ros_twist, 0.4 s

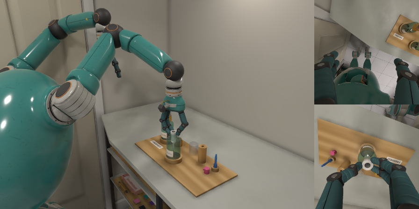R 356 -435 136, 3 0 -100, 0 100 0, 17, tips 0 -17 145, 12 17 146, -12 17 146. L 366 -65 319, 0 0 -100, 0 -100 0, 126, tips 0 75 145, 12 -74 147, -12 -74 147. Camera -326 -880 533, 75 57 -33, 61 -80 -1

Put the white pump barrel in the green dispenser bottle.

right_twist: {linear: {x: -0.001, y: 0.001, z: 0.000}, angular: {x: 0.00, y: 0.00, z: 0.00}}
right_gripper: {position: 0.018}
right_thumb: {thumb_x: 0.000, thumb_y: -0.015, thumb_z: 0.005}
right_index: {index_x: 0.000, index_y: 0.013, index_z: 0.002}
right_middle: {middle_x: 0.000, middle_y: 0.013, middle_z: 0.004}
left_twist: {linear: {x: 0.000, y: 0.000, z: 0.000}, angular: {x: 0.00, y: 0.00, z: 0.00}}
left_gripper: {position: 0.126}
left_thumb: {thumb_x: 0.000, thumb_y: 0.000, thumb_z: 0.000}
left_index: {index_x: 0.000, index_y: 0.000, index_z: 0.000}
left_middle: {middle_x: 0.000, middle_y: 0.000, middle_z: 0.000}
